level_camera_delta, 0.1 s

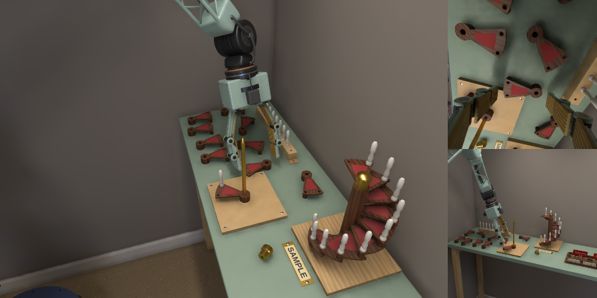R 59 599 693, 14 93 -33, 92 0 39, 111. Base. Camera 652, -4 63 78, 100 7 0

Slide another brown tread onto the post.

R500519500500500500500 B500500500
